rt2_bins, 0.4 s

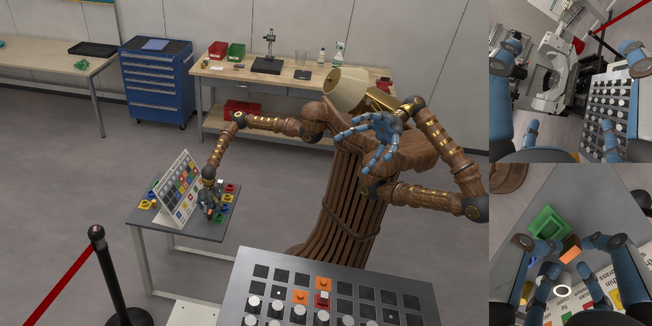R 647 -351 848, 0 0 -100, 77 -64 0, 41, tips 0 -31 177, 37 0 179, 0 29 177, -36 -1 179. L 336 337 1656, 95 16 -28, 10 -97 -22, 195, tips 0 110 179, 110 0 179, 0 -110 179, -110 0 179. Base. Camera 1164 1062 2346, -37 -71 -61, -90 44 3

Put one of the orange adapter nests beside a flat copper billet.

0 128 178 180 129 129 139 151 128 119 128 134 128 128 128 137 129 122 128 128 128 128 128 128 128 128 0 128 128 128 128 128 128 128 128 128 128 128 128 128 128 128
